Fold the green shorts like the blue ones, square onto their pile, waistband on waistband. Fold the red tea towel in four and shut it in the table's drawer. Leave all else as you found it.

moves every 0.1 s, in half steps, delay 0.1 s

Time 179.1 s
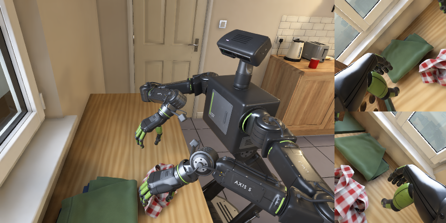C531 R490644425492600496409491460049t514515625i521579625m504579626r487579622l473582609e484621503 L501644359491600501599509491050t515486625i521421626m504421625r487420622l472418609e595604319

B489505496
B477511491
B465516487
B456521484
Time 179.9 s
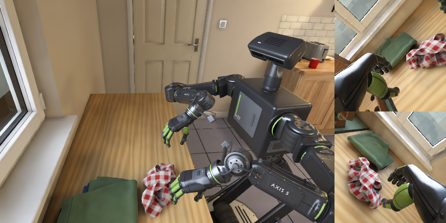C531 R524644428492600497406491468049t514515625i521579625m504579626r487579622l473582609e524621506 L529644361491600502598509483050t515486625i521421626m504421625r487420622l472418609e620604312

B453522482
B460519485
B470514489
B482509493
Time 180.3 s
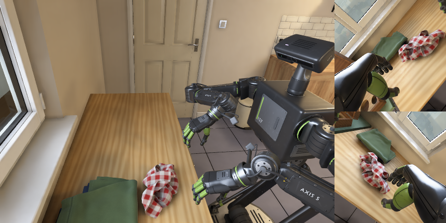C531 R544644428491600497404491472049t514515625i521579625m504579626r487579622l473582609e547621506 L545644361491600502597509478050t515486625i521421626m504421625r487420622l472418609e632604308

B493503497
hold
hold
hold
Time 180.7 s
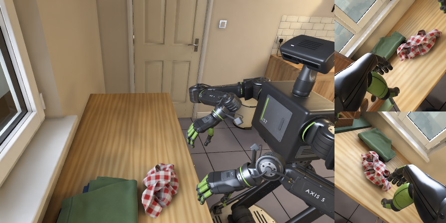C531 R544644428492600497404491473049t514515625i521579625m504579626r487579622l473582609e549621506 L545644361492600502597509478050t515486625i521421626m504421625r487420622l472418609e633604308

hold
hold
hold
hold
